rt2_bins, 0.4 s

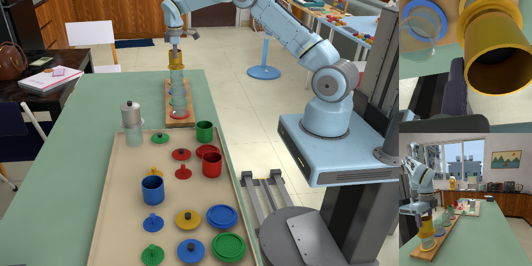R 546 -446 980, 1 -1 -100, -2 -100 1, 57. Base. Camera 587 881 1428, -9 -84 -54, -99 11 0

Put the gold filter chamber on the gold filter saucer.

0 128 128 125 128 128 128 87 128 128 128
